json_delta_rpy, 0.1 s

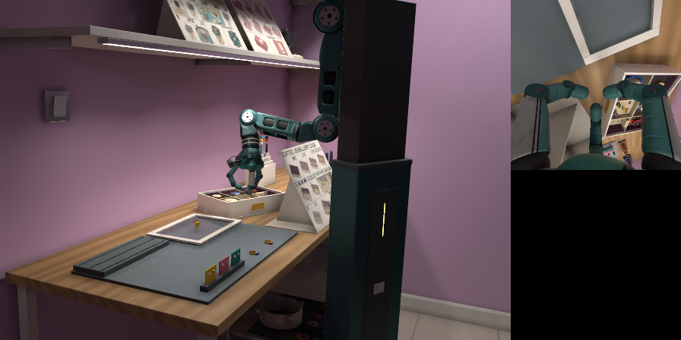R 276 182 122, 24 -2 -97, 92 -32 23, 24, tips 0 -21 137, 18 10 136, -18 10 137. Base. Camera -1090 1134 489, 80 -58 -17, -58 -81 2

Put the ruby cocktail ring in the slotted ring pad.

{"arm": {"position": {"x": -22.6, "y": 8.2, "z": -0.6}, "rotation": {"roll": -1.0, "pitch": -1.0, "yaw": 6.5}, "grip": 0.17}}
